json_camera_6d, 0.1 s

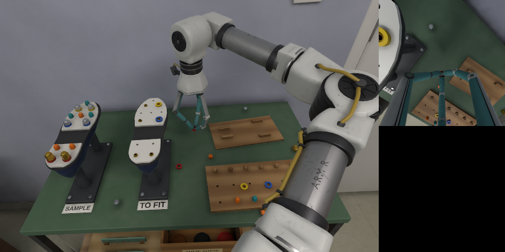R 18 -1 750, 6 73 68, 98 -17 9, 7, tips 0 -9 198, 9 5 199, -10 6 199. Base. Camera 590, -6 -74 -67
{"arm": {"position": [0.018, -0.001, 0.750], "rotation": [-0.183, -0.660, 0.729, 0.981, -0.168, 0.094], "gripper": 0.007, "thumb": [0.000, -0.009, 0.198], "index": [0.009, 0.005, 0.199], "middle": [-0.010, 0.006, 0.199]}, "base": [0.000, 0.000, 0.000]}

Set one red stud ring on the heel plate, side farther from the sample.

{"arm": {"position": [0.009, -0.009, 0.682], "rotation": [-0.182, -0.656, 0.732, 0.981, -0.168, 0.093], "gripper": 0.000, "thumb": [0.000, 0.001, 0.194], "index": [-0.006, -0.003, 0.193], "middle": [0.004, -0.002, 0.193]}, "base": [0.000, 0.000, 0.000]}
